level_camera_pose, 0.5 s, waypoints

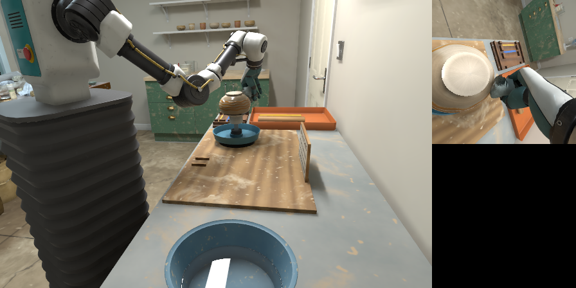R 145 236 1110, 29 95 -9, -38 20 90, 0, tips 15 46 121, 23 59 125, 4 56 125, -13 51 122, -28 54 109. Base. Camera 412, -2 36 93, 100 5 0
R536559528529595491462520590000t500500500i500500500m500500500r500500500l500500500 B500500500

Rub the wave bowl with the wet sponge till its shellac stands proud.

Rt503521490i498483493m500492496
